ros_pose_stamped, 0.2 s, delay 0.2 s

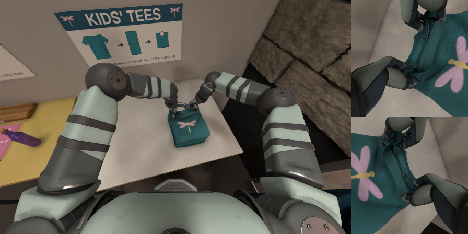R 552 -124 91, -30 -22 -93, 73 57 -37, 6, tips 16 32 104, 17 51 106, 3 50 105, -10 48 102. L 524 10 90, -39 5 -92, -92 10 39, 10, tips 14 -28 105, 18 -51 106, 3 -50 106, -10 -49 102. Base. Head 0 56. Camera 127 -1 675, 55 0 -83, 0 -100 0
right_pose: {position: {x: 0.5515, y: -0.1239, z: 0.0910}, orientation: {x: -0.433, y: -0.881, z: 0.168, w: 0.085}}
right_gripper: {position: 0.0060}
right_thumb: {thumb_x: 0.0157, thumb_y: 0.0317, thumb_z: 0.1038}
right_index: {index_x: 0.0166, index_y: 0.0508, index_z: 0.1055}
right_middle: {middle_x: 0.0033, middle_y: 0.0499, middle_z: 0.1052}
right_ring: {ring_x: -0.0105, ring_y: 0.0480, ring_z: 0.1018}
left_pose: {position: {x: 0.5243, y: 0.0095, z: 0.0903}, orientation: {x: 0.654, y: -0.730, z: -0.151, w: 0.129}}
left_gripper: {position: 0.0098}
left_thumb: {thumb_x: 0.0138, thumb_y: -0.0281, thumb_z: 0.1049}
left_index: {index_x: 0.0178, index_y: -0.0513, index_z: 0.1060}
left_middle: {middle_x: 0.0032, middle_y: -0.0496, middle_z: 0.1056}
left_ring: {ring_x: -0.0105, ring_y: -0.0487, ring_z: 0.1018}
base: {forward: 0.0000, left: 0.0000, turn_left: 0.000}
head: {pan: 0.000, tilt: 0.979}

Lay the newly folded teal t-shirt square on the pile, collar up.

right_pose: {position: {x: 0.5585, y: -0.1192, z: 0.0892}, orientation: {x: -0.436, y: -0.887, z: 0.134, w: 0.067}}
right_gripper: {position: 0.0216}
right_thumb: {thumb_x: 0.0113, thumb_y: 0.0195, thumb_z: 0.1045}
right_index: {index_x: 0.0185, index_y: 0.0565, index_z: 0.1052}
right_middle: {middle_x: 0.0034, middle_y: 0.0562, middle_z: 0.1054}
right_ring: {ring_x: -0.0105, ring_y: 0.0561, ring_z: 0.1020}
left_pose: {position: {x: 0.5328, y: 0.0097, z: 0.0886}, orientation: {x: 0.658, y: -0.736, z: -0.121, w: 0.105}}
left_gripper: {position: 0.0185}
left_thumb: {thumb_x: 0.0114, thumb_y: -0.0222, thumb_z: 0.1038}
left_index: {index_x: 0.0173, index_y: -0.0549, index_z: 0.1044}
left_middle: {middle_x: 0.0032, middle_y: -0.0570, middle_z: 0.1044}
left_ring: {ring_x: -0.0105, ring_y: -0.0557, ring_z: 0.1018}
